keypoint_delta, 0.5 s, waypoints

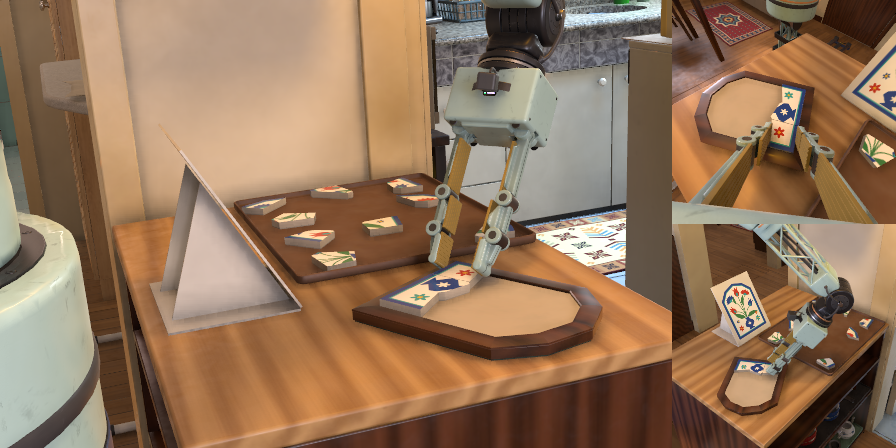R 132 390 1126, -34 80 -49, -82 0 57, 47. Camera 439, -2 29 96, 100 7 0

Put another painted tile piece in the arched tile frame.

R500501500512500491487500508
